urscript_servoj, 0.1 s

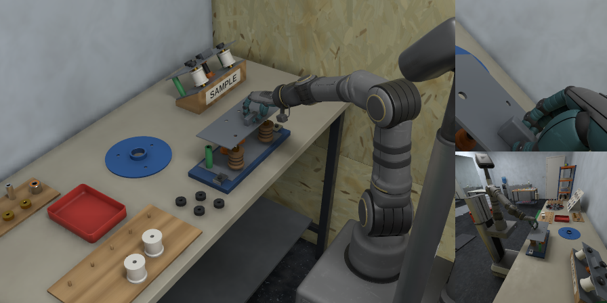R joints 52 3 24 116 75 24 -90, 519 -151 150, 36 0 -93, 93 -1 36, 10, tips 13 28 104, 20 51 105, 6 51 106. Torso joints 480. Base. Camera -183 925 1012, 47 -64 -61, -82 -58 -2
servoj([0.9111, 0.0550, 0.4146, 2.0306, 1.3017, 0.4102, -1.5724])
rq_move(223)
set_thumb([0.013, 0.028, 0.104])
set_index([0.020, 0.051, 0.105])
set_middle([0.006, 0.051, 0.106])
set_torso([0.480])
set_base([0.000, 0.000, 0.0000])

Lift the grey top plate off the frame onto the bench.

servoj([0.9162, 0.0563, 0.4101, 2.0238, 1.2993, 0.4196, -1.5737])
rq_move(255)
set_thumb([0.015, 0.047, 0.098])
set_index([0.018, 0.043, 0.102])
set_middle([0.005, 0.041, 0.102])
set_base([0.000, 0.000, 0.0001])
